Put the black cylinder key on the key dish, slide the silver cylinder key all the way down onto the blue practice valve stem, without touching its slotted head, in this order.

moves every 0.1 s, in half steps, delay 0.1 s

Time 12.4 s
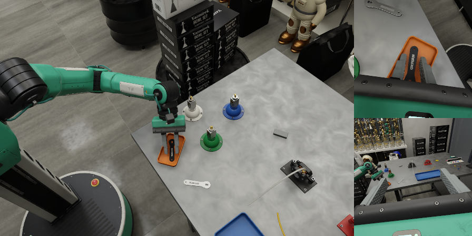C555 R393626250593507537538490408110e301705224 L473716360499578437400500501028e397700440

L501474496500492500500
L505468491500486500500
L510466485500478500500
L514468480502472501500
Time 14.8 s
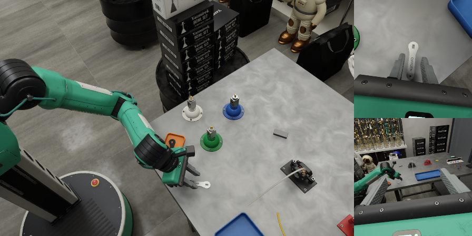C555 R393626249593507537538490408110e301705224 L495713331555583490482500402034e427706412

L499502497500498500500e509492503
L498498499e504496500
hold
hold
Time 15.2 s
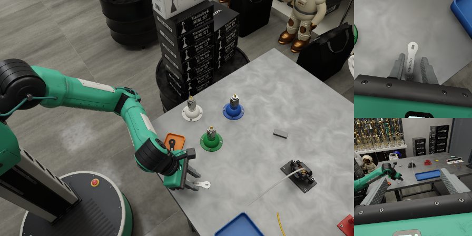C555 R392626250593507537538490408110e301705224 L495714331555583491483501401034e428705413

L499500502
L499504502e507490509
L501506503e513484517
L501508503e513482517
L501508503e511484517
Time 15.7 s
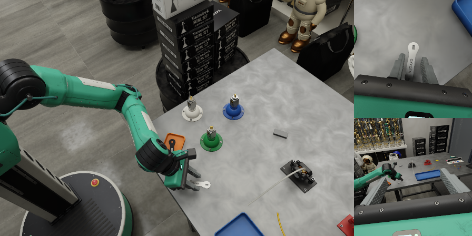C555 R392626250593507537538490408110e301705224 L496716331555583491483500401034e429703415

L499508502e512484515
L497508501e512484513
L497506501e512484513
L497504501e513482511
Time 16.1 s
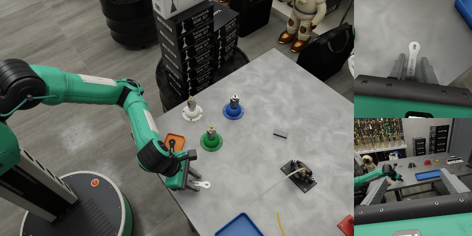C555 R393626250593507537538490408110e301705224 L496718332555583491483501401034e432700418

L497504501e513482511
L497498501e496506492
hold
hold
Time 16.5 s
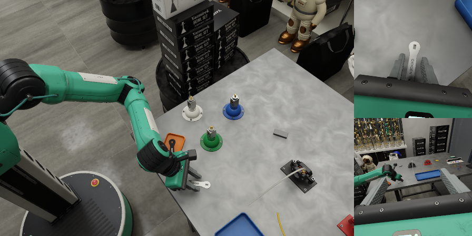C555 R393626249593507537538490408110e301705224 L496718332555583491483500401034e432698419

hold
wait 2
L498498499500500500467
hold
hold
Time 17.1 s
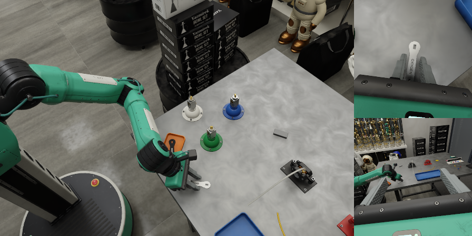C555 R392626250593507537538490408110e301705224 L496718332555583491483500401017e432698419

hold
L497494501
L497488501e513488505
L498478499e526474512
L498464499e538460514
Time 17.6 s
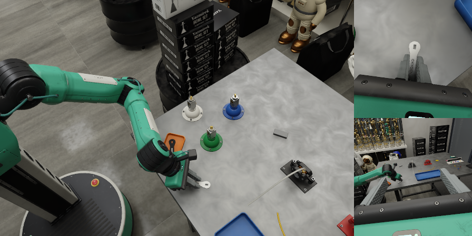C555 R393626250593507537538490408110e301705224 L496717332555583491483500401015e433697420

L497458501e538456514
L497462501e532462512
L497474501e521476506
L500484500
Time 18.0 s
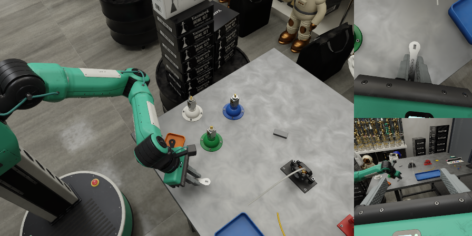C555 R393626250593507537538490408110e301705224 L496709332555583491483501401015e441688423

hold
hold
hold
L500488506500504500500
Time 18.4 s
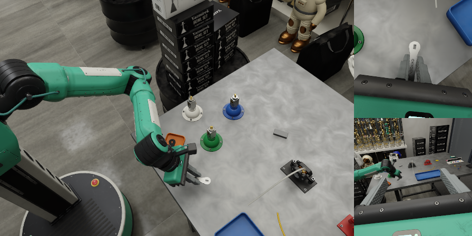C555 R393626250593507537538490408110e301705224 L496708332555583491483501401015e442688423

L501474513500508500500
L507454526498516499500
L510438536500522500500
L516422544500528500500
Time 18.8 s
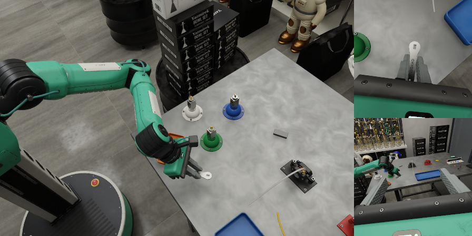C555 R393626250592507537538490408110e301705224 L498702335554583486475500403015e442683427

L518412549500532500500e491446554
L521418559500532500500e477468545
L524430567501532498500e466494534
L527452576501532498500
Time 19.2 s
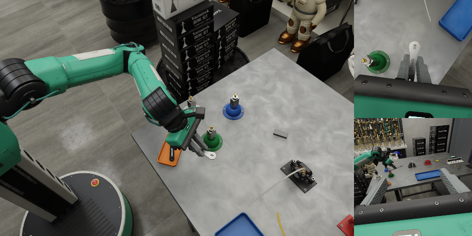C555 R392626250593507537538490408110e301705224 L503684349548583472451500413015e438673440

L531472584501532498500
L536490594501534498500
L538500599503534499500
L535504600503532499500
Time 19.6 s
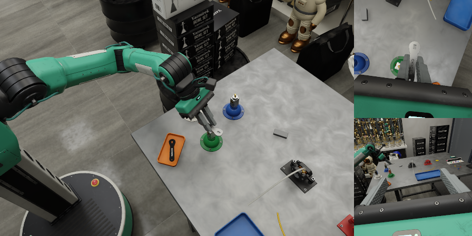C555 R393626250592507537538490408110e301705224 L510681365541583462433499426015e430677444

L535504600503532499500
L535506600502534501500
L537506601500534500500
L535508602501534498500
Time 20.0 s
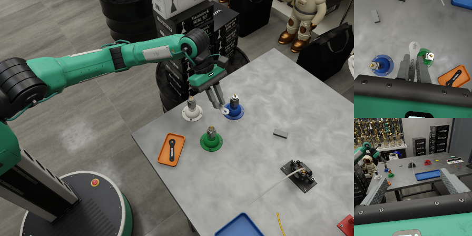C555 R393626250593507537538490408110e301705224 L519682389529583452415499447015e425677446

L534508600503532499500
L533510595503532499500
L529514588503530499500
L523514570503524499500
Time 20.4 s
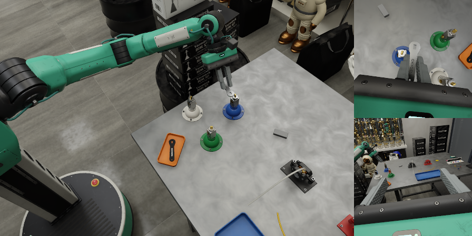C555 R393626250593507537538490408110e301705224 L526685407519583447406500466015e428673447

L517510553503516499500
L509506529500508500500
L501506513500504500500
L499504504
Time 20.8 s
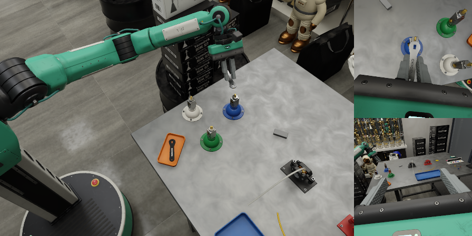C555 R393626250593507537538490408110e301705224 L530688417513583446403500476015e433667447

L497502501
L496500499
hold
hold
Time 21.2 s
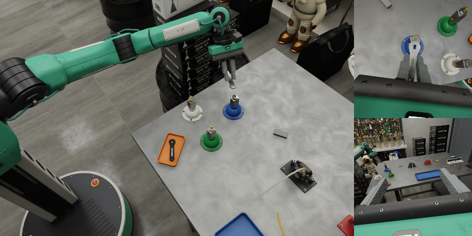C555 R393626250593507537538490408110e301705224 L530688417513583446403500476015e433668447

hold
L498498495
L500498489
L502500482
L505502476
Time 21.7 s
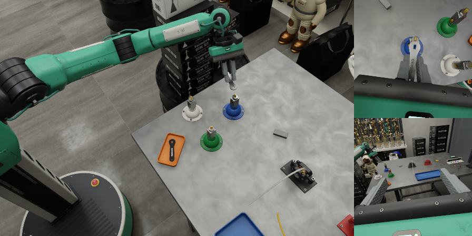C555 R393626250593507537538490408110e301705224 L530689415513583446403500476015e433668447

L505502474
L502502477
L500502487
L498502495
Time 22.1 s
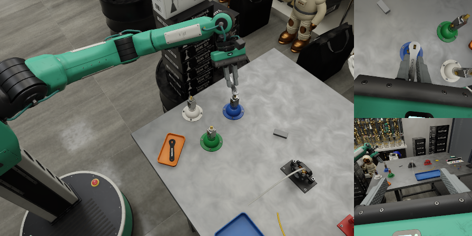C555 R393626250593507537538490408110e301705224 L531690410513583446403500476015e434668446

L496502499
hold
L497498501
hold
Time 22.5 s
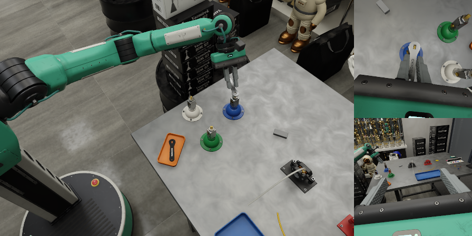C555 R393626250593507537538490408110e301705224 L531691410513583446403500476015e434668446

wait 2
L496498499
hold
L496500499
L496502499
L496502499
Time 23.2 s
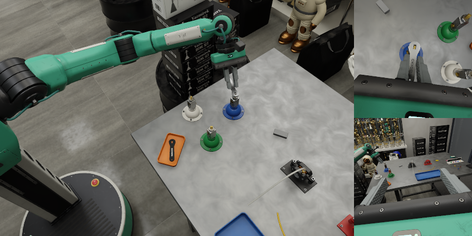C555 R393626250593507537538490408110e301705224 L531692410513583446403500476015e434668446

L498502499
L498502499
L498504499
L498504499
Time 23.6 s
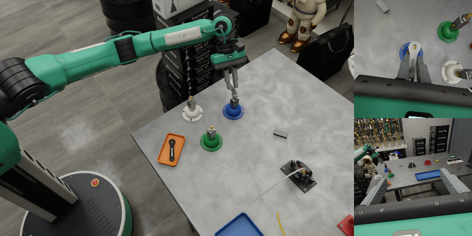C555 R392626250593507537538490408110e301705224 L531692410513583446403500476015e434668446

L497504501
hold
L496500499
hold
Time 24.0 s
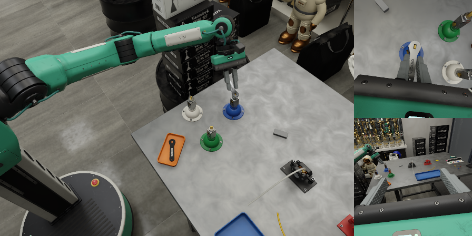C555 R393626250593507537538490408110e301705224 L531693410513583446403500476015e434669446

hold
hold
L498496499502500501500
L498496499506500502500
L498496499510500502500
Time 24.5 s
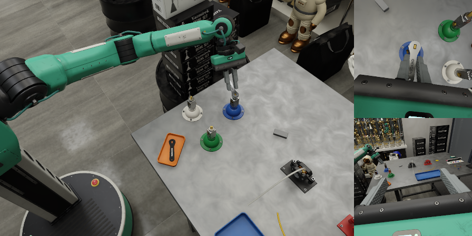C555 R393626250593507537538490408110e301705224 L531693410513584447403500476015e434669446

L496494500510500502500
L496496500508500501500
L497500501
L497504501
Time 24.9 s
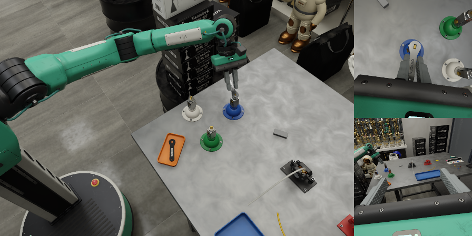C555 R393626250593507537538490408110e301705224 L531693410512587453403500476015e434666447

L497504501
L496502499
L496502499
L497502501
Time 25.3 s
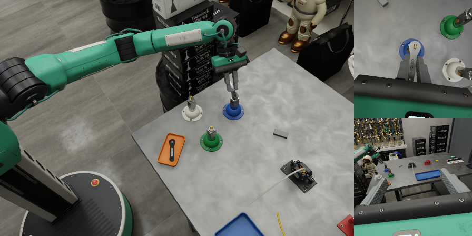C555 R393626250593507537538490408110e301705224 L531694410512587453403500476015e434666447

L497504501
hold
hold
hold
